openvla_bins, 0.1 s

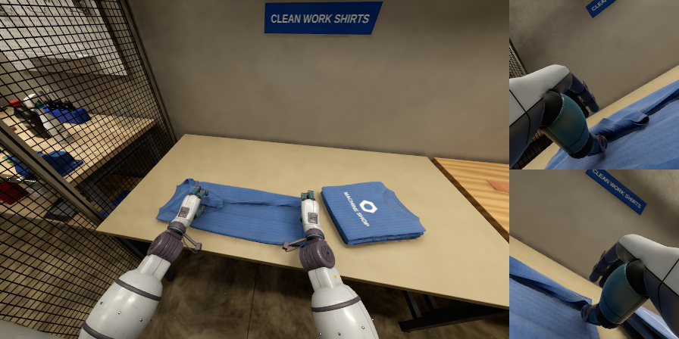R 222 160 766, 13 -3 99, 12 -99 -4, 44, tips 22 25 153, 30 90 154, 6 90 155. L -236 145 781, 13 -3 99, -10 99 4, 45, tips 21 -25 154, 30 -91 155, 5 -91 155. Base. Head 10 42. Camera 681, 0 -74 -67

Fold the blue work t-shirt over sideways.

128 128 128 128 128 128 94 128 128 128 128 128 128 128 128 128 128 128 128 128 128 128 94 128 128 128 128 128 128 128 128 128 128 128 128 128 128
